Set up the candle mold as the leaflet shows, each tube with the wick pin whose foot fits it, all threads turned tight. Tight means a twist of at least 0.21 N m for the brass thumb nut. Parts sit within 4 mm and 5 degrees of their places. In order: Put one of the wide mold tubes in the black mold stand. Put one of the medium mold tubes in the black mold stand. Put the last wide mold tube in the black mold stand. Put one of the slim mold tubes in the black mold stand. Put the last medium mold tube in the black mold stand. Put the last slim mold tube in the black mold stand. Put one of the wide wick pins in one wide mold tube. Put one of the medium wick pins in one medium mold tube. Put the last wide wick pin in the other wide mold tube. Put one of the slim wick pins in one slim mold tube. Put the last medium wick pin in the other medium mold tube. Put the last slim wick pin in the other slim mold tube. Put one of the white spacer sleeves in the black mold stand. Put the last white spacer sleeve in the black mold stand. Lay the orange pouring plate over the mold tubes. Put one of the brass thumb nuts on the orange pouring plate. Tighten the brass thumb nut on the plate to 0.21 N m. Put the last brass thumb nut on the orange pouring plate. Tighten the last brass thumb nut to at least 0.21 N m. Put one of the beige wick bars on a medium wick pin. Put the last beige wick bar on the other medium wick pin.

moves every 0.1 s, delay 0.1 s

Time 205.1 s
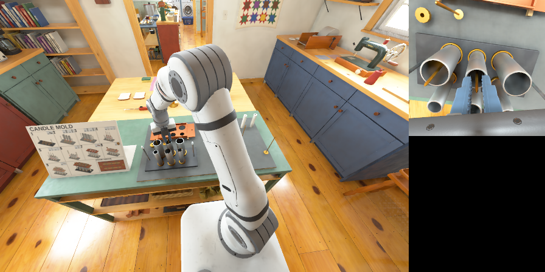C549 R451646371500600500594500533014e498532313 E493549

R524475506500501500500
R540483510500502500500
R551493512500502500510
R556499513500502500500
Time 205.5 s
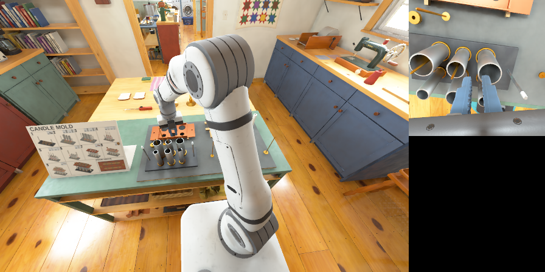C549 R466639375499600500595501531014e508528310 E493549

R556500514500502499500
R556499514500502499500
R557499513500502499500
R557499514500502500500
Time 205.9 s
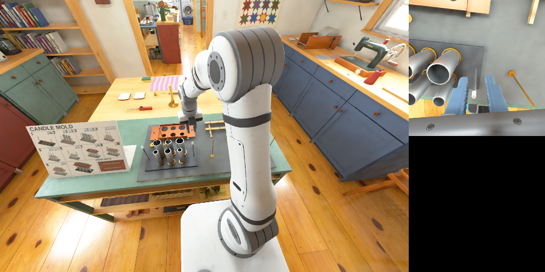C549 R489639380499600500596501528024e517526310 E493549

R557499514500502500500
R556500514500502499500
R556499514500502499500
R556499514500502499500
